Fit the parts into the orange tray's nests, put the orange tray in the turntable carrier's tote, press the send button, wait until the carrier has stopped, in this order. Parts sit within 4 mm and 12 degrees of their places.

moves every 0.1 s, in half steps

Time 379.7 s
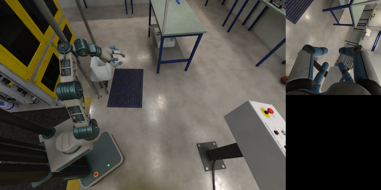C558 R460647419564564543576439477053t500464657i536500658m500536657r464500658e405628334

B568496466
B570496463
R504500499 B572496462
B572497463
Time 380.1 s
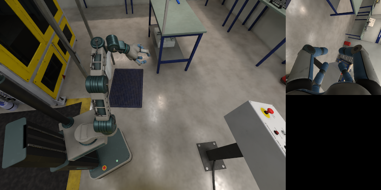C558 R506648423569564534573440468053t500464657i536500658m500536657r464500658e439629345

B573497463
B574497462
B575497461
B575497461
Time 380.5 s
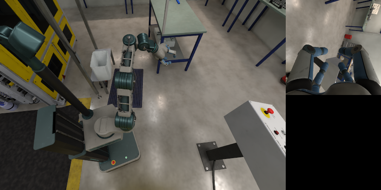C558 R552648419572564525568440459053t500464657i536500658m500536657r464500658e474629351

B575497460
B575498461
B575498461
B574498459
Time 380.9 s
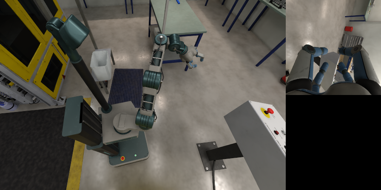C558 R596648410575564516562440450053t500464657i536500658m500536657r464500658e511629353

B574497458
B574498458
B573498460
B571498459
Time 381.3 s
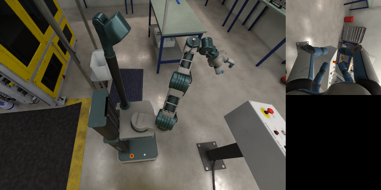C558 R639648395576564506555440443053t500464657i536500658m500536657r464500658e547629349

B570498459
B569498460
B568498460
B566498461
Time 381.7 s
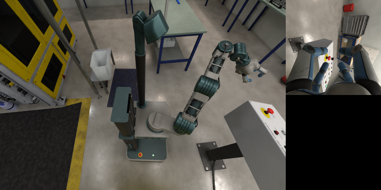C558 R677648376577564496548440436053t500464657i536500658m500536657r464500658e580629341

B564498462
B562498463
B559498465
B557498467
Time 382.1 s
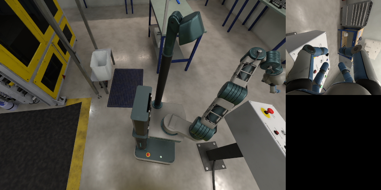C558 R708648355576564488540440431053t500464657i536500658m500536657r464500658e608629331

B555498469
B552498470
B549498472
B546498474
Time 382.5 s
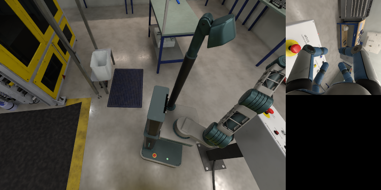C558 R730648337574564482535440428053t500464657i536500658m500536657r464500658e632629320

B544499476
B541499478
B537499479
B533499481
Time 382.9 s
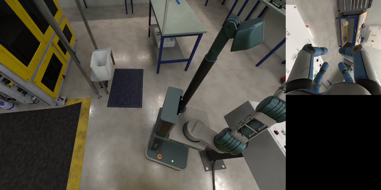C558 R750648317573564476529440426053t500464657i536500658m500536657r464500658e649629309

R497498502 B530499484
B527499486
B523499488
R500500500 B519499491
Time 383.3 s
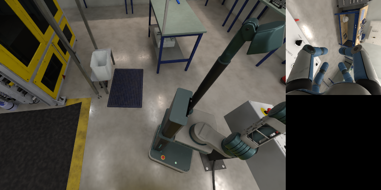C558 R760648306571564472525440424053t500464657i536500658m500536657r464500658e660629302

B516500493
B513500494
B509500494
B505500495
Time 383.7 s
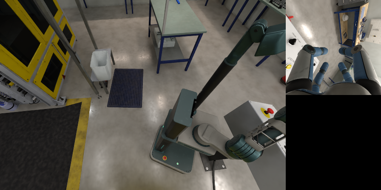C558 R765649302571564471524440424053t500464657i536500658m500536657r464500658e665629299

hold
hold
B500500500
Rt500505502i499500502m500499502r501500502
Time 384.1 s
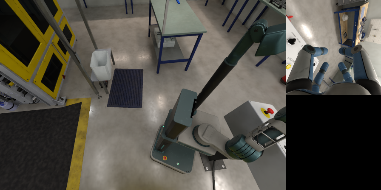C558 R765648301571564471524440424053t500464657i536500658m500536657r464500658e666629298

Rt500527501i502500506m500496505r498500506
Rt500548494i492500509m500498510r508500509
Rt500556484i492500508m500491509r508500508
Rt500543481i489500505m500491505r511500505
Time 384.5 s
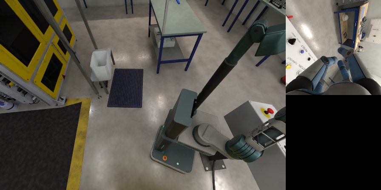C558 R765648302571564471524440424008t500506655i532500666m500534666r467500666e666629298

Rt500524486
Rt500506496i495500500m500498500r505500500
Rt500502498i498500498m500493498r502500498
Rt500496502i493500490m500489489r506500489
